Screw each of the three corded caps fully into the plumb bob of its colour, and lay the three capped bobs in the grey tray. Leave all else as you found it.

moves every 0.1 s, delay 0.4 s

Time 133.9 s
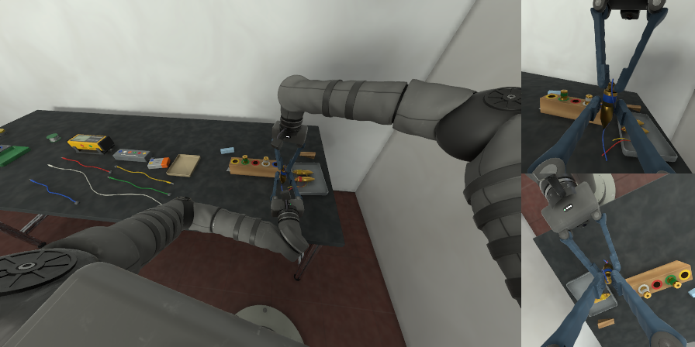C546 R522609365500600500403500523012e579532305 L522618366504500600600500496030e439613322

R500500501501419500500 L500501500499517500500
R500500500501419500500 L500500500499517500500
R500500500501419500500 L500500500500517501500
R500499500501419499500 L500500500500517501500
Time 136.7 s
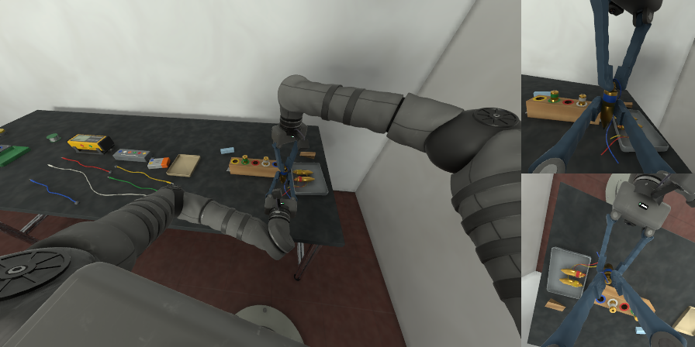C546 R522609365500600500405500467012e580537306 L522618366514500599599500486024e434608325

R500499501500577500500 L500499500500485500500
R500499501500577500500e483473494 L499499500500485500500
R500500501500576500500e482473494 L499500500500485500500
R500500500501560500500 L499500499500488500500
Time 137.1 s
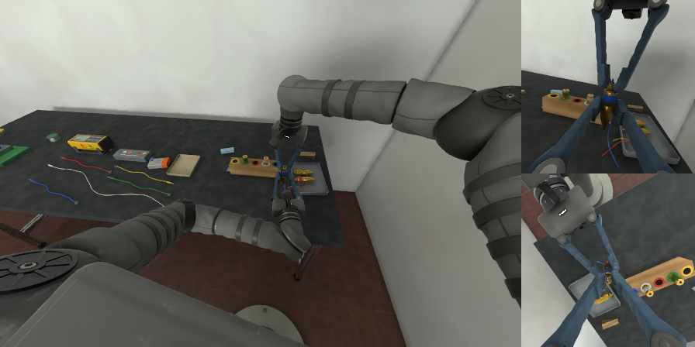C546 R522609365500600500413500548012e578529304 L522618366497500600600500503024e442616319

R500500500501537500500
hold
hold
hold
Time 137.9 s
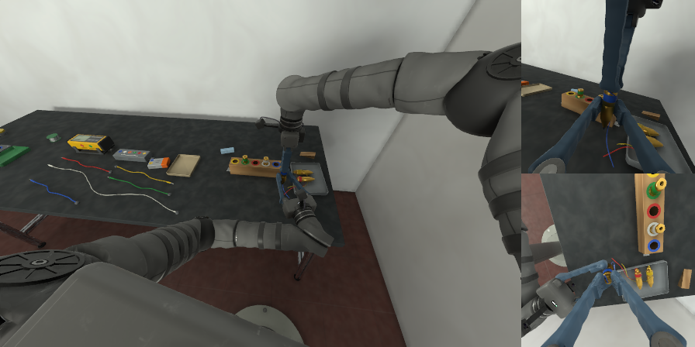C546 R522609365500600500510500600012e571518302 L521618366474500597597500526024e455623309

L501498500
hold
hold
R500500500
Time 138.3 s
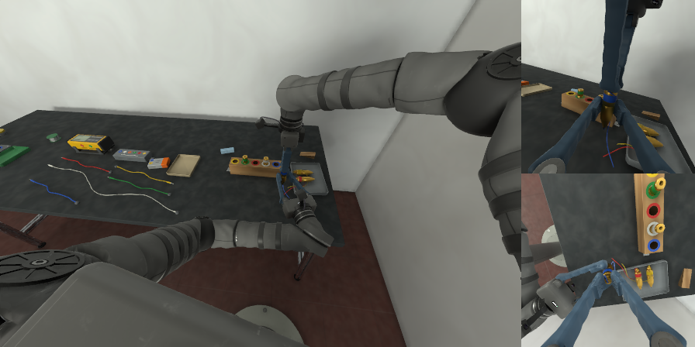C546 R522609365500600500510500599012e571518302 L521618366474500597597500526024e455623309

hold
hold
L500499499500500500510
L500499499500500500506
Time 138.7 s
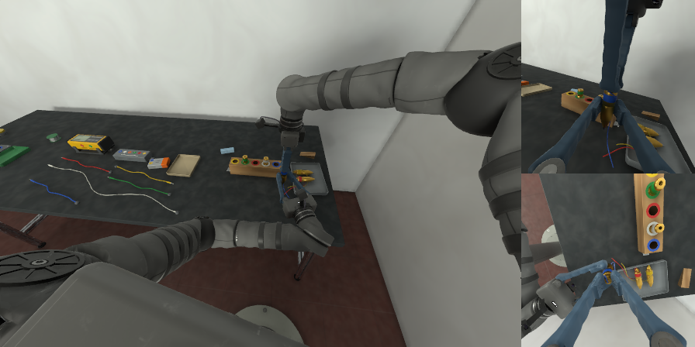C546 R522609365500600500510500600012e571518302 L522618366474500597597500526024e455623310

hold
hold
R500499500500493500500 L500501500500502501500
R500498500500471500500 L500501500500506501500
R500499500500447500500 L500500501500511500500
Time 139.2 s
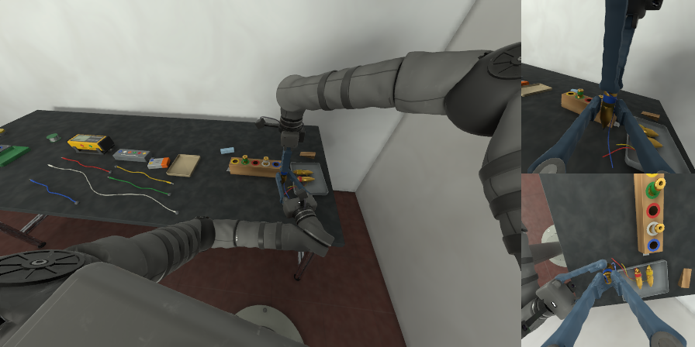C546 R522609365500600500510500600012e571518302 L522618366474500597597500526034e455623309

R500499500500430500500 L501500501500514500500
R500499500500422500500 L501500501500516500500
R501499500500420500500e514525505 L501500500500517500500
R501499500500419500500 L500501500500517500500
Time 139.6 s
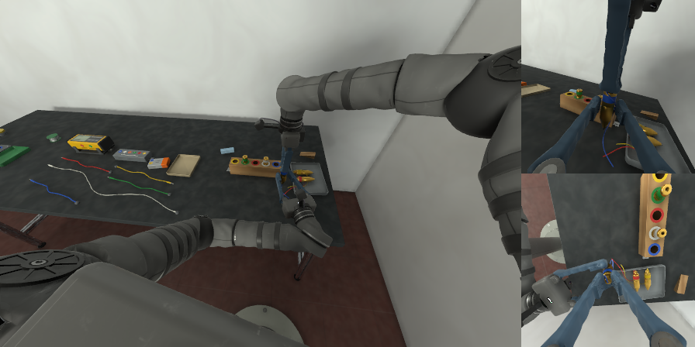C546 R522609365500600500494500600012e571519302 L522618366477500597597500523030e454623310

R501499500500419500500 L500500500500517500500
R500499500500419500500 L500500500500516500500
R500499500500419500500 L500500500500516500500
R500499500500419499500 L500500500500517500500
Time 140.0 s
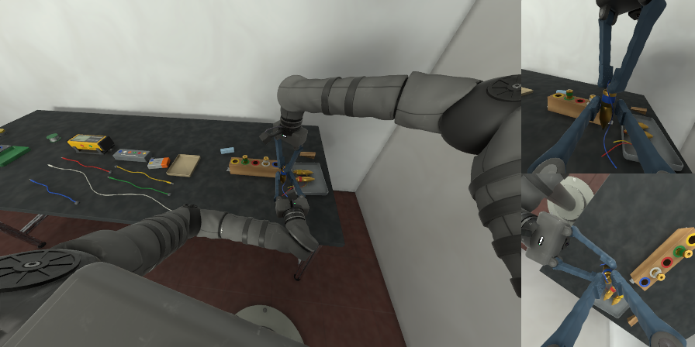C546 R522609365500600500422500563012e577527304 L522618366495500600600500505030e445618317

R501499501500418500500 L500501500499517500500e472465522
R500499501500418500500 L501500500499517500500
R500499501500418500500 L501500500499517500500
R500499500501419500500 L500501500500517501500
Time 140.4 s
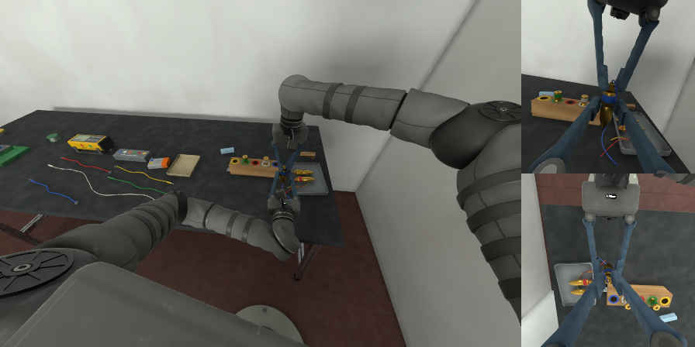C546 R522609365500600500402500479012e580535305 L522618366513499599599500487030e435610324

R500500500501419500500 L500501500500517501500
R500500500501419500500 L500500499500517500500
R500500500500419500500 L500500499500517500500
R500499500500423500500 L500500499499515500500
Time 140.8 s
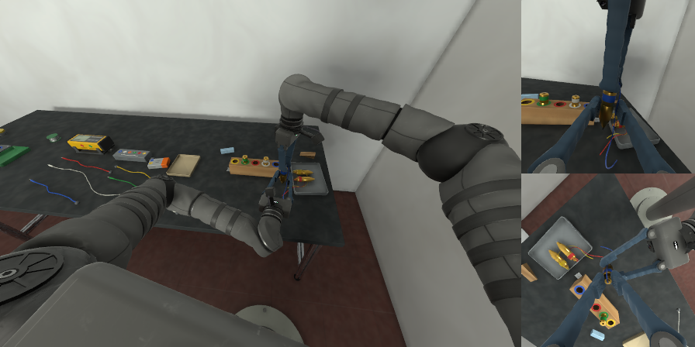C546 R522608365500600499456499410012e581544306 L523618366531500595595500469030e427599330

R500499500500436500500 L500500500499511500500
R500499500501453500500 L500500500500507500470
R500499500501472500500
R500499500
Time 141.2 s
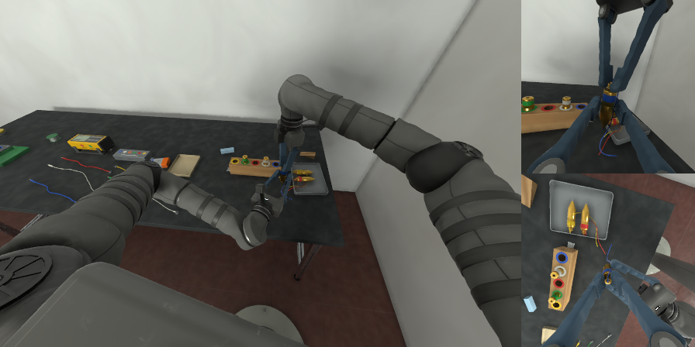C546 R522608365500600500541500409012e581553306 L523618366548500588588500452030e419588334

hold
hold
hold
R500499500500507500500 L500500500500498500500
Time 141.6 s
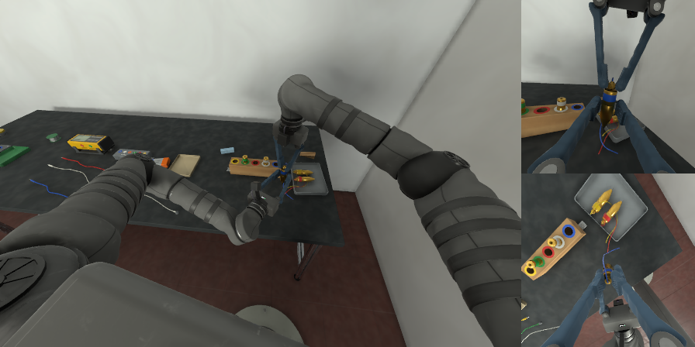C546 R522608365500600500580500440012e580558306 L523618366555500584584500445030e415583335

R500499500500528500500 L500500500500494500500e509509500
R500499500500550500500 L500500500500490500500
R500500500500566500500 L500500500500487500500
R500500500500573500500 L500500500500485500500
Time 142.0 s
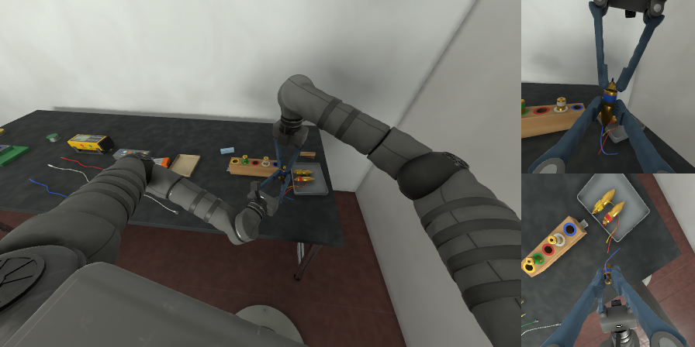C546 R522608365500600500582500442012e580558306 L523618366555500584584500445023e415582335

R500500500500575500500 L500500500500485501500
R500499500500576501500 L500499500500485501500
R500499500500577501500 L500499500500485500500
R499499500500577501500 L500499500500485500500
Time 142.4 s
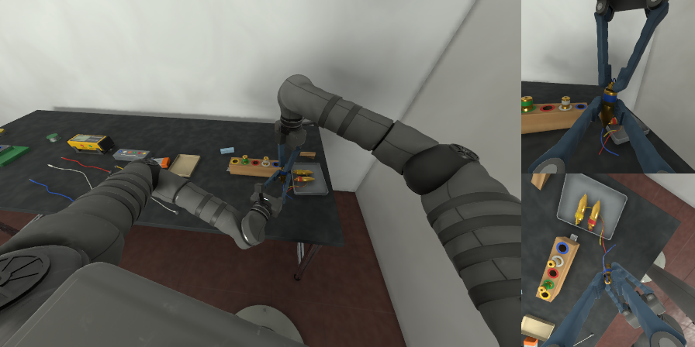C546 R522609365500600500542500409012e581554307 L522618366546500589589500454023e418587334

R499500500500577500500 L500500500500485500500
R499500500500577500500 L499500500500485500500
R499500500500577500500 L500500500500485500500
R500499500500576501500 L500499500500485500500
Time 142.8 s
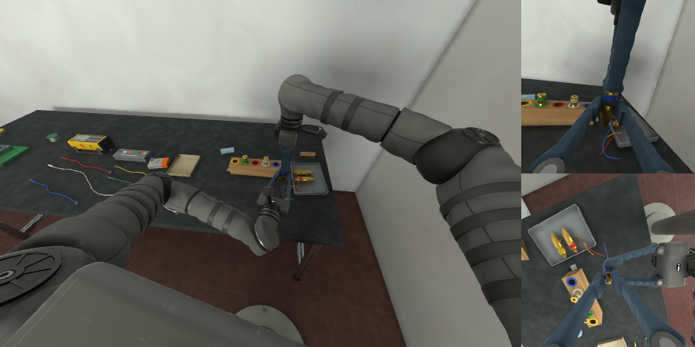C546 R522609365500600500461500408012e581546306 L522618366530500595595500470023e425597331

R500499500500576501500 L500499500500484500500
R500499499501576501500 L500499500500484501500
R500500499501577500500 L499500500500485501500
R499500500500577500500 L499500499500485500500e529519482
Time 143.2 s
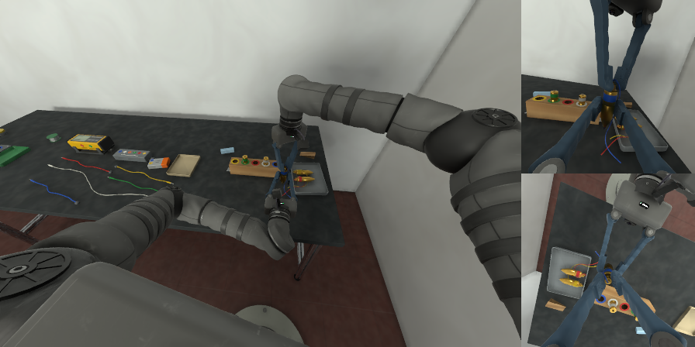C546 R522609365501600500405501468012e580538306 L522618366514500599599500486023e432607326

R499500500500577500500 L499499500500485500500
R500500500500577500500 L500499500500485500500
R500500500500576500500e484472494 L500499500500485500500
R500500500500569500500 L500499499500486500500
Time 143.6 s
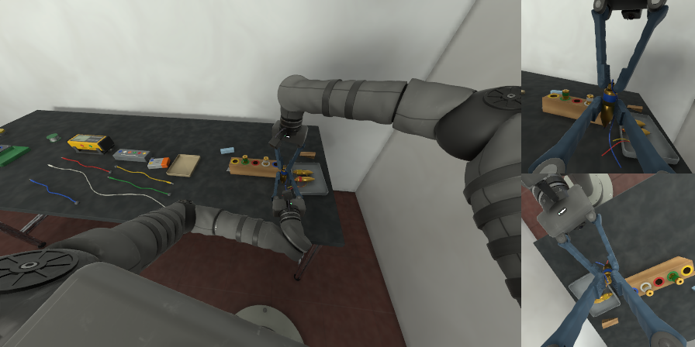C546 R522609365500600500413500548012e578530305 L522618366497500600600500503023e441616319

R500500500500549500500
hold
hold
hold
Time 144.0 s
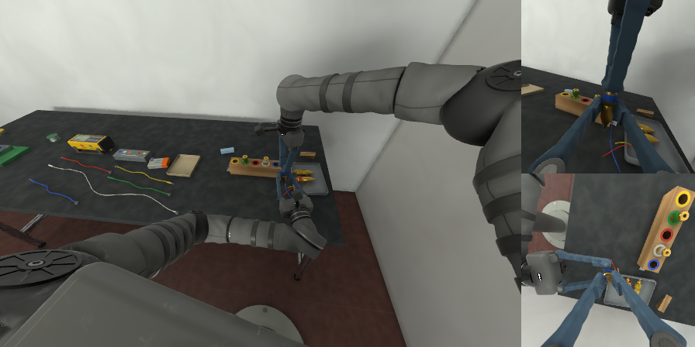C546 R522609365500600500477500597012e574522303 L522618366480500598598500520023e450621313

hold
hold
hold
hold
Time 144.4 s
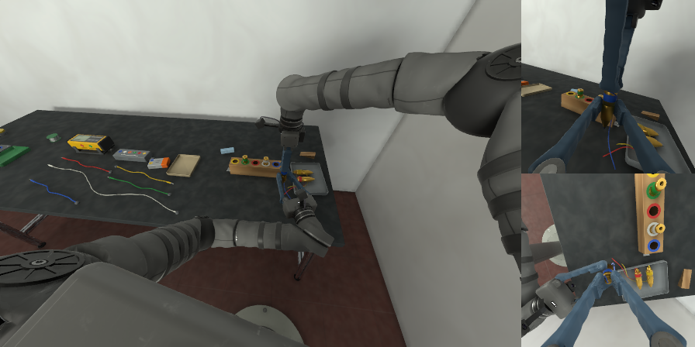C546 R522609365500600500510500600012e571518302 L522618366474500597597500526023e455623310

L500500500500500501510
L500500500500500501506
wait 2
L500500500500500500500
hold
R500498500500489500500 L500500500500502500500
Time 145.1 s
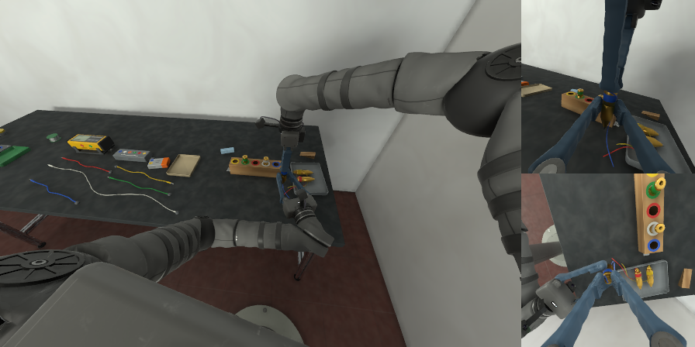C546 R522609365500600500510500600012e571518302 L522618366474500597597500526030e455623310

R500498500500466500500 L500500500500507500500
R500499500500443500500 L501500500500512500500
R501500500500428500500 L501500500500515499500
R501499500500422500500 L501500500500516500500
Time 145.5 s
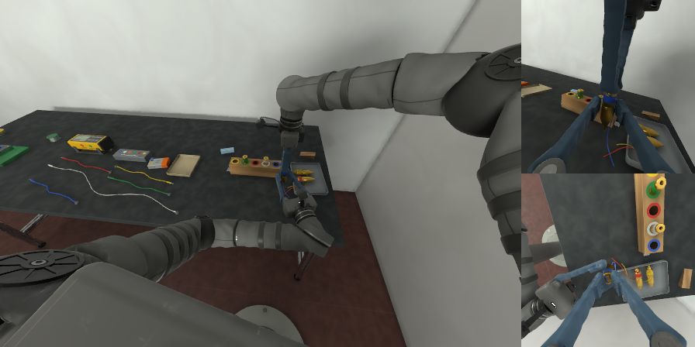C546 R522609365500600500510500600012e571518302 L522618366474500597597500526029e455623310

R501499500500420500500e515525504 L500500500500516500500
R500499500500419500500e513525504 L500500500500517500500
R500499500500418500500e511525504 L500501500500517500500
R500499500500418500500 L500500501500517500500e469475520
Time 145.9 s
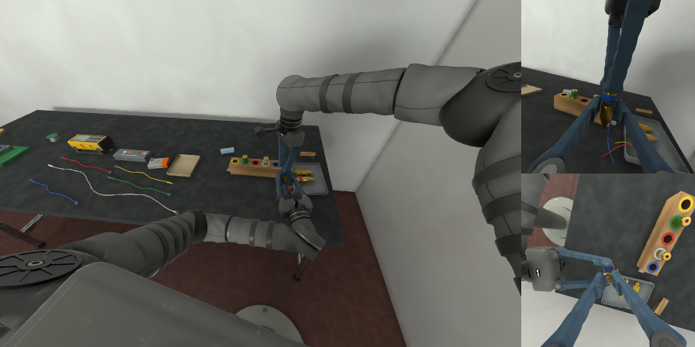C546 R522609365500600500452500588012e574523303 L522618366487500599599500513029e450620314

R500499500500419500500 L501500501500516500500e470473519
R500499500500419500500 L501500500500517500500
R501499500500419500500 L501500500500517500500
R501499501500418500500 L500500500499517500500
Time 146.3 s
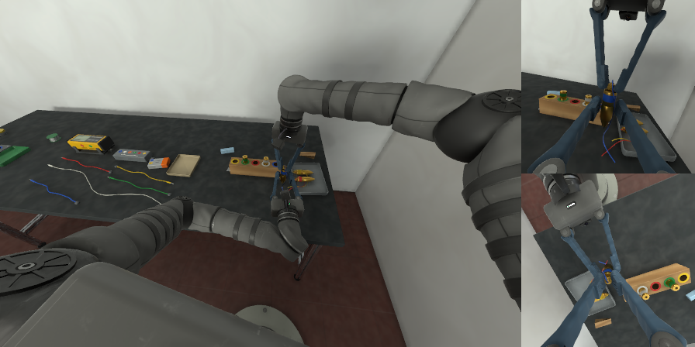C546 R522609365500600500402500518012e579531305 L522618366505500600600500495029e439613321

R500499501500418500500 L500500500499517500500
R500499500500419500500 L500500499499517500500
R500500500501419500500 L500501499500517501500
R500500500501419500500 L500501500500516501500
